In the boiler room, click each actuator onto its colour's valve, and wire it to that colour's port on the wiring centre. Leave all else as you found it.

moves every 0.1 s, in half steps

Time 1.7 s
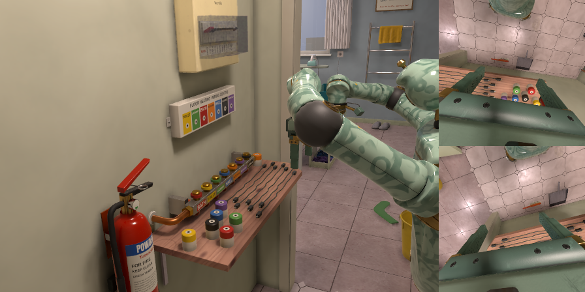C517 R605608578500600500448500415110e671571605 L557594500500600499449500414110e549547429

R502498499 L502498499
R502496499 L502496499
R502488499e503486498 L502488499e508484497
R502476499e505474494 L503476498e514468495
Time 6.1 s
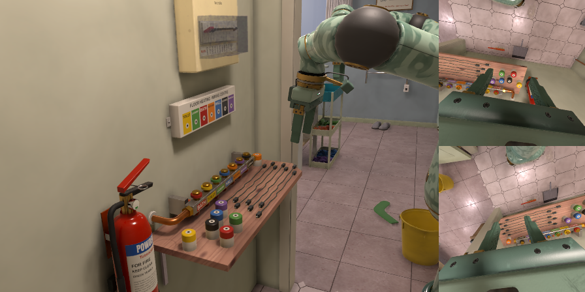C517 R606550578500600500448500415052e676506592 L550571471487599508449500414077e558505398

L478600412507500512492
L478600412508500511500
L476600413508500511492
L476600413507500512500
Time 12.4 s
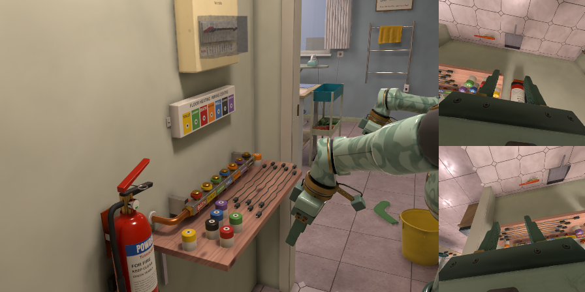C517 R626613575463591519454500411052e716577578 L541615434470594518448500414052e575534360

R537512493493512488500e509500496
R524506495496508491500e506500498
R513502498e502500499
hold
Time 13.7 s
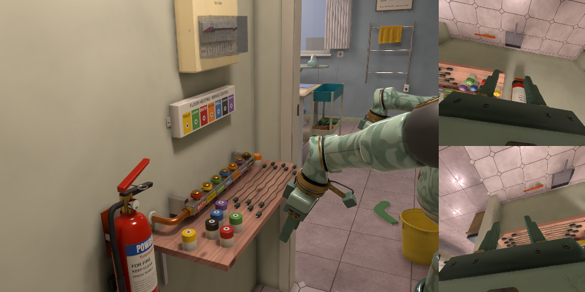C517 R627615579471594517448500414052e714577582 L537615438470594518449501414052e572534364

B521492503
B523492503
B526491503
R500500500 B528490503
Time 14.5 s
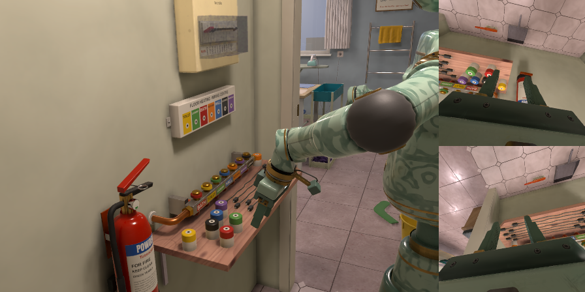C517 R609615598470594517450500413052e697577601 L522615455470594518450500413052e559534381

B535487504
B536487504
B537487504
B537487504
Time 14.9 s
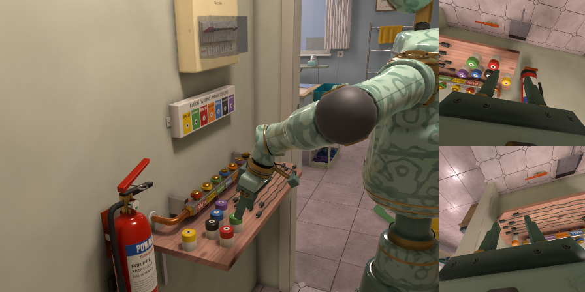C517 R598615609470594516451500413052e686577614 L512615466470594517451500413052e550534392

B537487504
B536487504
B535487504
B534487504
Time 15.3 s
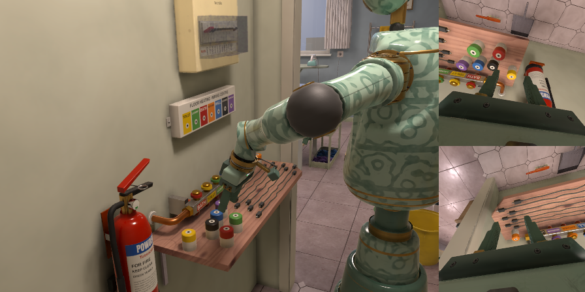C517 R586615621470594516452500412052e674577626 L502615476470594517452500412052e541534403

B533488504
B531488504
B529489503
B528490503
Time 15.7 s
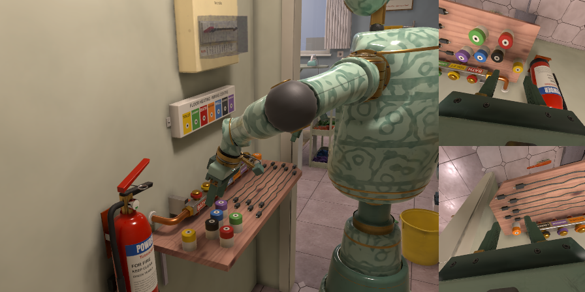C517 R576615631470594516453500412052e663577638 L493615485469594517453500412052e533534413

B526491503
B523492503
B520493502
B517493501
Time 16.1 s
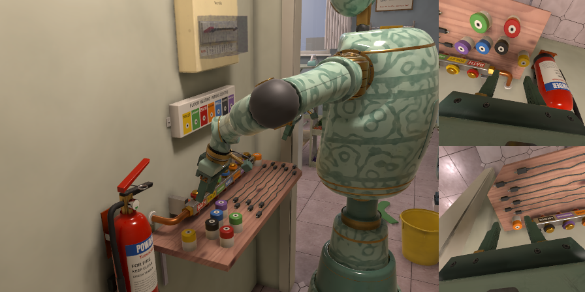C517 R568615638470594516454500411052e655577645 L487615491469594516454500411052e526534420

B514494501
B511496501
B508497501
B505498501
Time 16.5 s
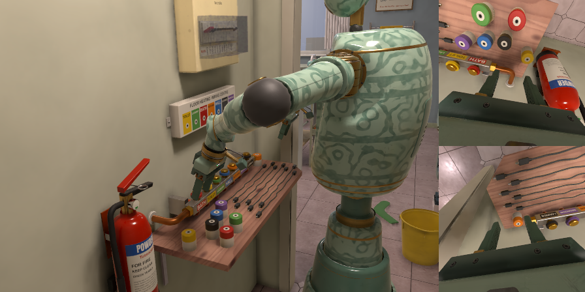C517 R565615641470594515454500411052e651577650 L484615495469594516454500411052e523534423

hold
hold
hold
hold
hold
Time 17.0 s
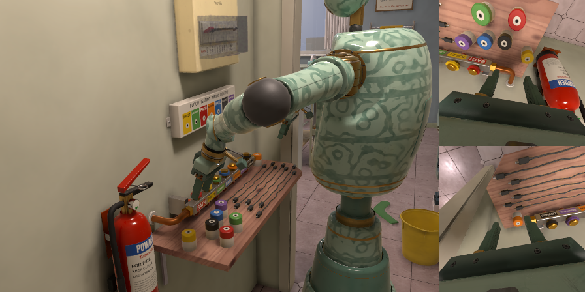C517 R565615641470594515454500411052e651577650 L484615495469594516454500411052e523534424

E502503
E511520
E525544
E536563
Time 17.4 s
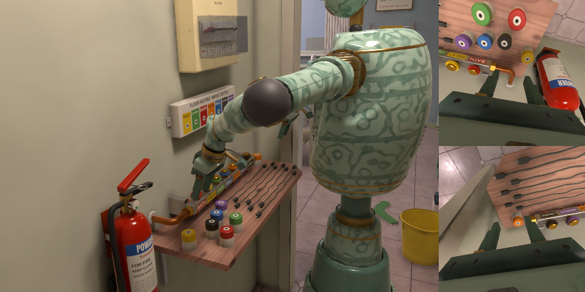C517 R565615641470594515454500411052e651577650 L484615495469594516454500411052e523534424

E536563
hold
hold
hold
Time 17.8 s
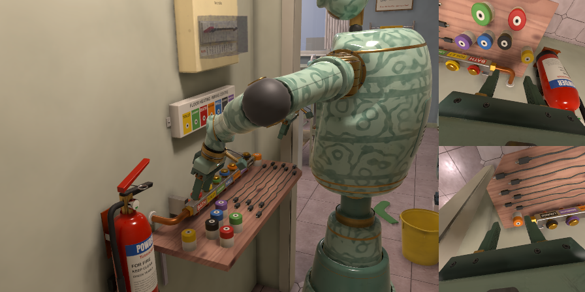C517 R565615641470594515454500411052e651577650 L484615495469594516454500411052e523534424

hold
hold
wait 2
R485510506
R469522513
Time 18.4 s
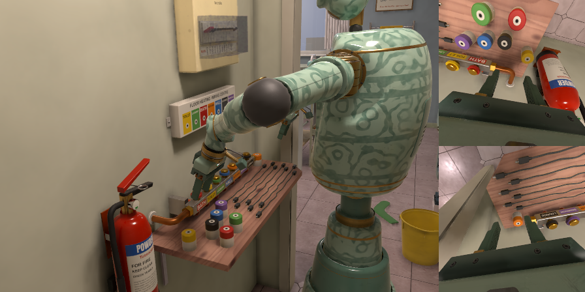C517 R564616641470594515454500411052e650578650 L484615495469594516454500411052e523534424

R442538523499500498500
R420552532499502498500
R409560537497502499500
R413558535
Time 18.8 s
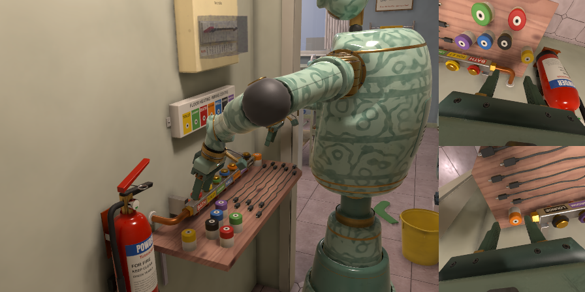C517 R552625647471595515453499412052e637586646 L484615495469594516454500411052e523534424

R432544529500500500500
R454528520
R478514509
R493504503
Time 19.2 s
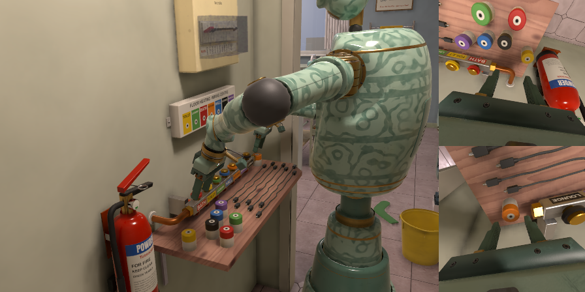C517 R538633652472595514453499412052e627589643 L484615495469594516454500411052e523534424

hold
hold
hold
R499512503
R497526503
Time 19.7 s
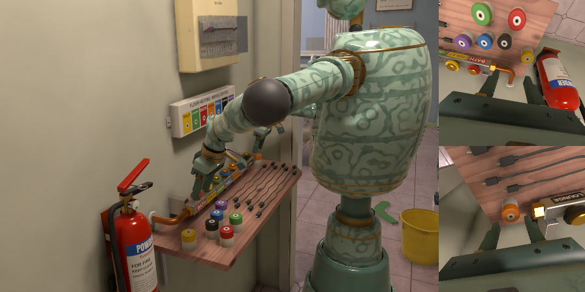C517 R538634652471595514453499412052e626589642 L484615495469594516454500411052e523534424

R497542503
R499550503
R500548500
R499536498
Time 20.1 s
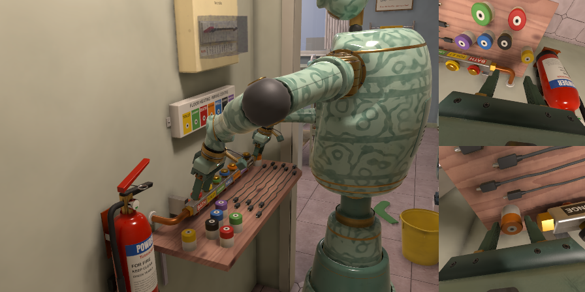C517 R537644653471595514453499412052e626591640 L484615495469594516454500411052e523534424

R500518500
hold
hold
R502498499498500501460
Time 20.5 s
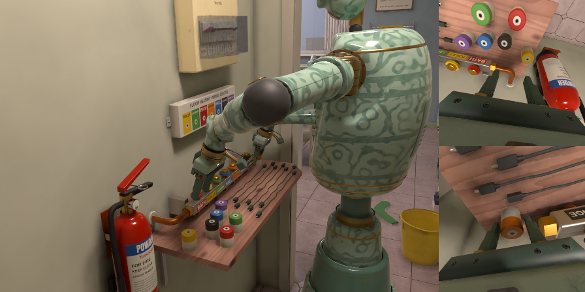C517 R537646653471595514453499412052e626592639 L484615495469594516454500411052e523534424

R502500499498500501460
R500500500500500500460
R500500500500500500490
R500500500500500500490
R500500500500500500490
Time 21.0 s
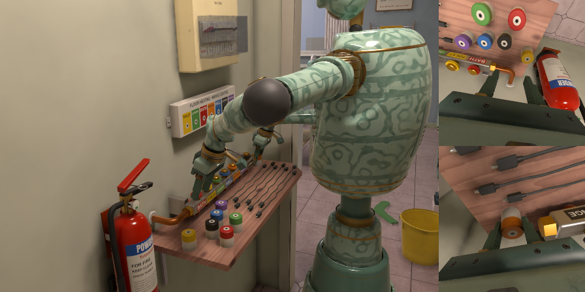C517 R537646653471595514453498412041e626592639 L484615495469594516454500411052e523534424

hold
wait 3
R500482500
R500460500
R497428499
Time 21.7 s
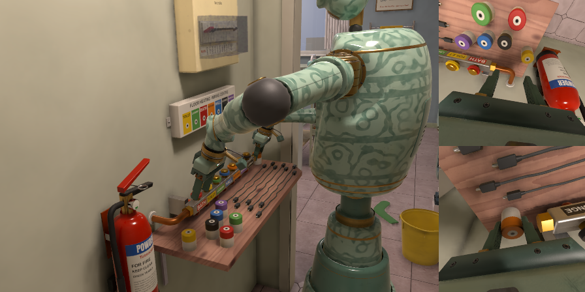C517 R537644653471595514453498412041e626591640 L484615495469594516454500411052e523534424

R493404490
R480398463500496500500
R464406433500492500500
R452420409500490500500e427502483
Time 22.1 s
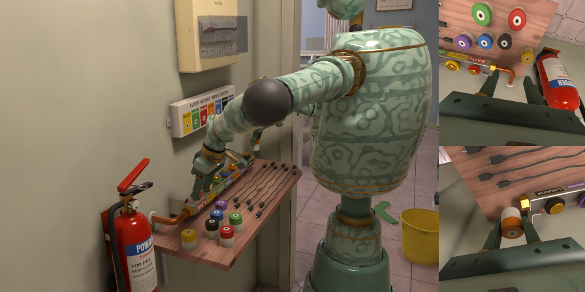C517 R534623646470595513455498411041e621588643 L484615495469594516454500411052e523534424

R446432399500488500500
R440452391500488500500
R440472386500488500500
R439496385500488500500
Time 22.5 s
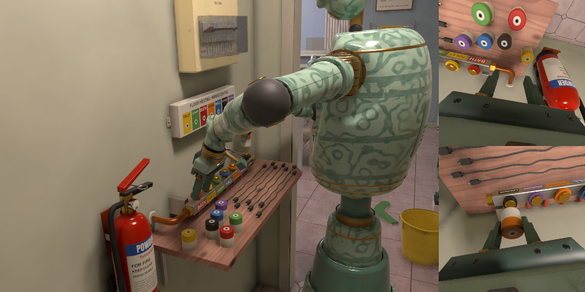C517 R522613624470595511463499407041e603589636 L484615495469594516454500411052e523534424

R442514386500488500500
R445524393501488502500
R453528405501492502500
R465524428
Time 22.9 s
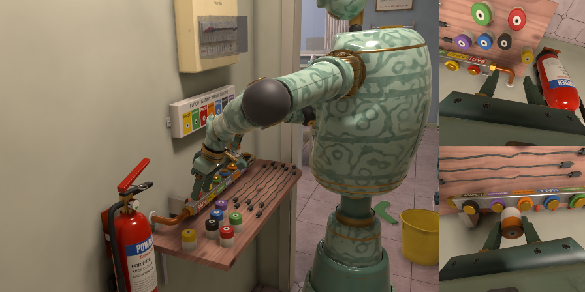C517 R511617602469595509470500405041e590590623 L484615495469594516454500411052e523534424

R478518453498498501500
R489510479
hold
hold
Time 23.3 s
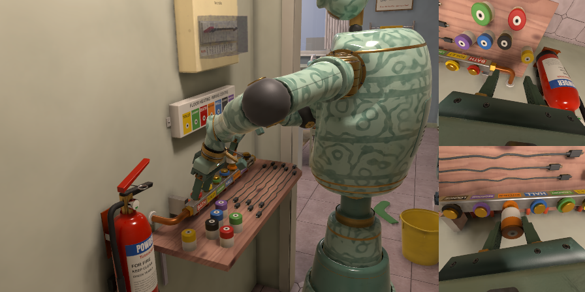C517 R507620595469595508471499404041e587590619 L484615495469594516454500411052e523534424

hold
hold
R502504499
R503508497
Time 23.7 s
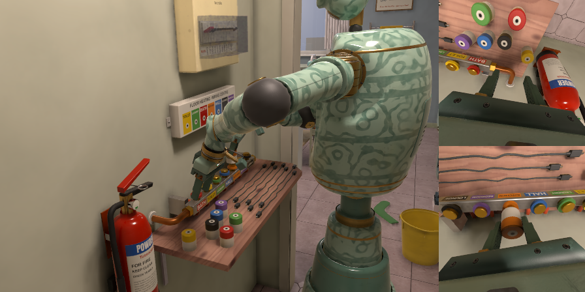C517 R507620595469595508471499404041e588590619 L484615495469594516454500411052e523534424

R503514497
R502516499
R503518501
R502518499
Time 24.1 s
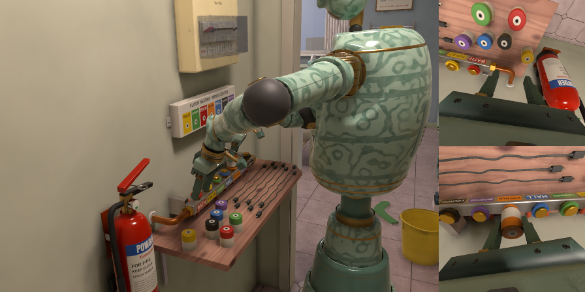C517 R508624595469595508471499404041e588591619 L484615495469594516454500411052e523534424

R502522499
R502526499499500498500
R502534499
R502536499
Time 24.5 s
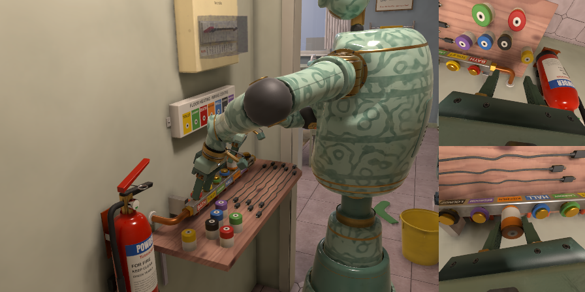C517 R508624595468594508470498404041e589591619 L484615494469594517454500411052e523534424

R502528499
R502516499
R502506499
R502498499
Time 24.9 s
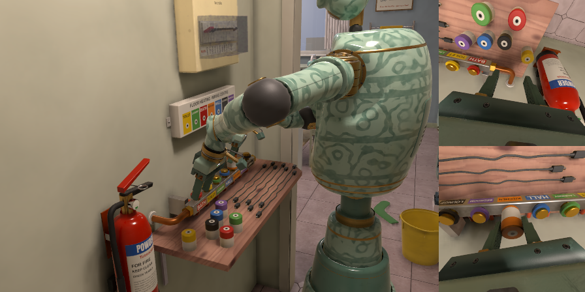C517 R508624595469595508470498404041e589591619 L484615495469594516454500411052e523534424

R502496499
hold
hold
R502498499500500500500
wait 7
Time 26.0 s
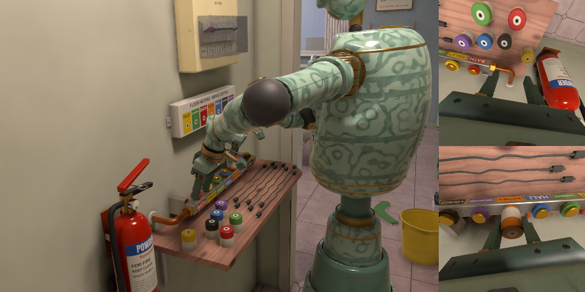C517 R508624595468595508471498404041e589591619 L484615495469594516454500411052e523534424

R502498499500500500511
L503506503500506500500
R502496499 L507516506500512500500
R509486496499500498500 L513530510497522499500
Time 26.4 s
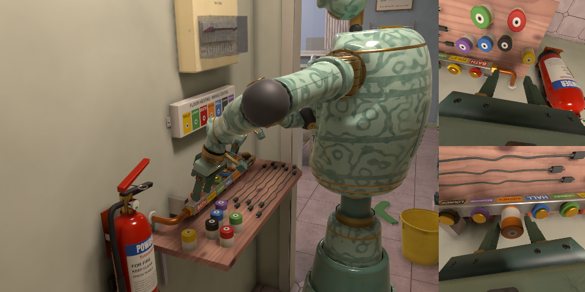C517 R508623595469595508471498404052e589591619 L485617495470594518449500414052e523534424

R518470492 L517542514497532497500
R541450493500504500500 L521552517497540497500
R560440503501506502500 L523556518498544496500
R578458534501508502500 L522554517497542497500
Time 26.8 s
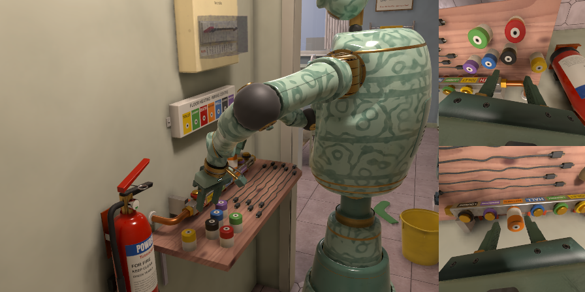C517 R518613594468594509468498405052e592593620 L489628499479595523427500432052e519537428

R588484569501510502500 L520546515497536499500
R593504589502510499500 L516534513499526498500
R594510592502510499500 L512522508499518498500
R592510593500510500500 L505510502
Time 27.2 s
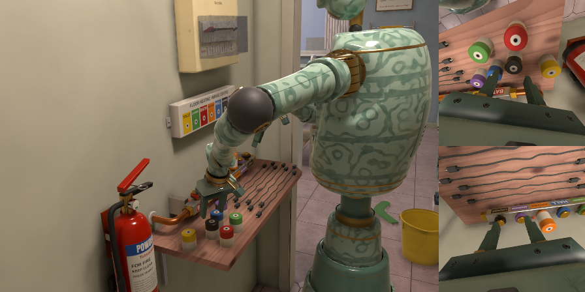C517 R536614612468594512462498408052e610594632 L491635501484595525416500446052e516539431

R592510593500508500500e617484554
R593510595500508500500e622476545
R592512591502510499500
R587510585502510499500
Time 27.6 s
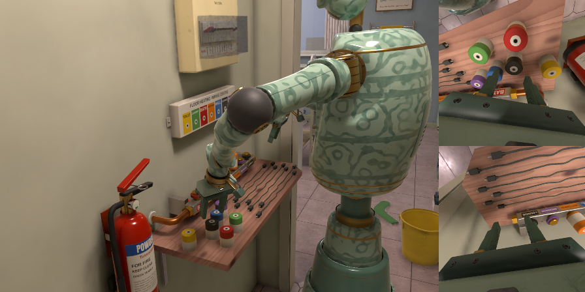C517 R555616631468594514456498410052e635589642 L492635501484595526416500446052e516539431

R576508576502508499500 L500500500
R558506558500506500500e576460515
R538504538500504500500
R519502518
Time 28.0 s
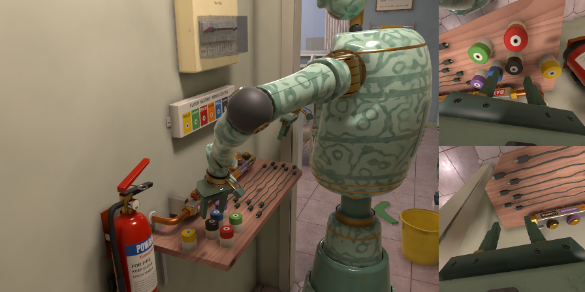C517 R565617642468593515453498412052e652581646 L491635501484595526416500446052e516539431

hold
hold
R500500500
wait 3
L502500499
hold
hold
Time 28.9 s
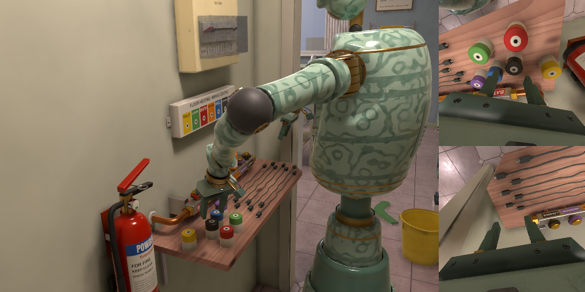C517 R566617642468594516453498412052e653580646 L492635501484595525416500446052e516539431

hold
L498512501
L496526502
L496542502
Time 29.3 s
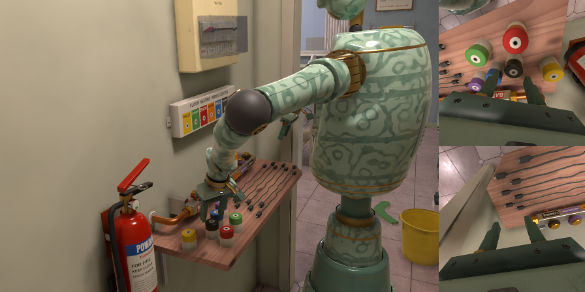C517 R566617642468594516453498412052e653580646 L491638501484595525416500446052e515540433

L496550502
L498548501
L500536500
L501518497
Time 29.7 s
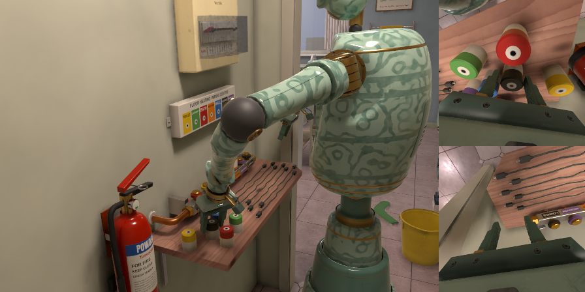C517 R566617642468594515453498412052e653580646 L491648501484595525416500446052e512545437

hold
hold
L500500500500502500460
L500500500500502500460
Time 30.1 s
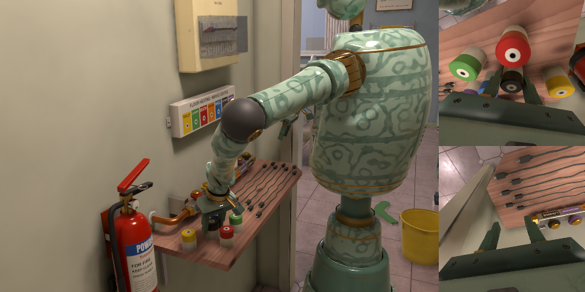C517 R566617642468594516453498412052e653580646 L491648501484595526415500447041e512545437

L500500500500500500460
L500500500500500500490
L500500500500500500490
L500500500500500500490
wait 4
L500480500
